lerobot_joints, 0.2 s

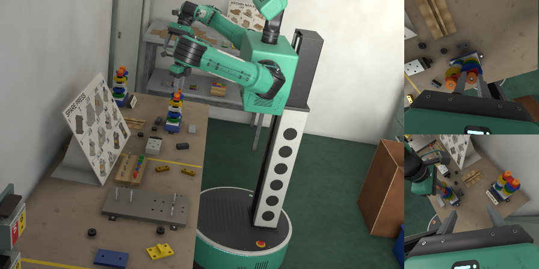R joints 100 59 -77 130 -80 69 15, 473 -141 1102, 29 50 -82, 86 -51 0, 73. L joints 112 26 -105 122 -76 75 58, 426 47 977, 0 0 -100, -56 -83 0, 25. Torso joints 579. Base. Camera 488 2007 1771, -9 -89 -46, -99 3 15
{"right_j1.pos": 100.3, "right_j2.pos": 58.9, "right_j3.pos": -76.7, "right_j4.pos": 129.8, "right_j5.pos": -80.2, "right_j6.pos": 69.0, "right_j7.pos": 14.7, "right_grip.pos": 66, "left_j1.pos": 112.2, "left_j2.pos": 26.3, "left_j3.pos": -104.9, "left_j4.pos": 122.3, "left_j5.pos": -75.7, "left_j6.pos": 75.5, "left_j7.pos": 57.5, "left_grip.pos": 23, "t1.pos": 578.7, "forward.pos": 0.0, "left.pos": 0.0, "turn_left.pos": 0.0}

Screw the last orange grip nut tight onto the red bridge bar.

{"right_j1.pos": 100.3, "right_j2.pos": 58.9, "right_j3.pos": -76.7, "right_j4.pos": 129.8, "right_j5.pos": -80.2, "right_j6.pos": 69.0, "right_j7.pos": 14.8, "right_grip.pos": 66, "left_j1.pos": 109.9, "left_j2.pos": 26.6, "left_j3.pos": -102.7, "left_j4.pos": 122.2, "left_j5.pos": -76.6, "left_j6.pos": 78.0, "left_j7.pos": 31.1, "left_grip.pos": 0, "t1.pos": 578.9, "forward.pos": 0.0, "left.pos": 0.2, "turn_left.pos": 0.0}
